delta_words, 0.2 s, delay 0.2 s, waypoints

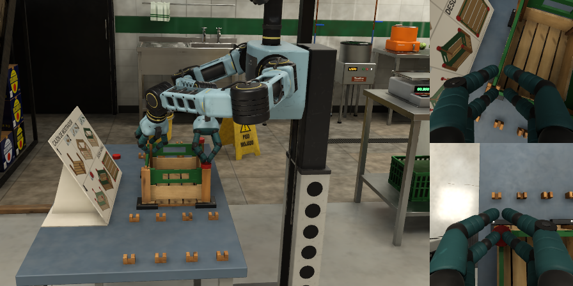R -14 497 1411, 5 85 -52, -99 0 -11, 2, tips 19 -10 130, 19 8 130, -19 8 130, -19 -9 130. L -195 465 1426, -22 84 50, 92 0 40, 6, tips 19 11 131, 19 -11 131, -19 -11 131, -19 11 131. Base. Camera 665, 1 30 95, 100 -2 0

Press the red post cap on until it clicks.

R down 10 away 1 cw 1 open 4t500499500i500502501m500502501r500498501 L right 0 cw 1 close 1t500501499i500500500m500500500r500500500 B500500500
